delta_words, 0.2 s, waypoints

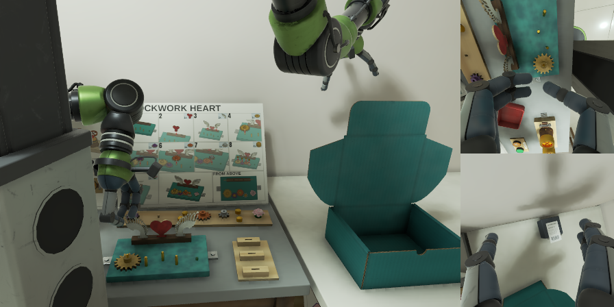R 355 114 1028, 34 81 48, 93 -37 -5, 126, tips 0 -75 146, 12 74 147, -12 74 147. L -202 360 595, 4 100 2, -12 3 -99, 15, tips 0 17 129, 12 -15 130, -12 -15 130. Base. Camera 463, 1 33 94, 100 -3 0

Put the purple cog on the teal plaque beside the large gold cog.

R right 0 L left 9 up 11 away 45 ccw 12 open 1t500499500i500500500m500501500 B500500500
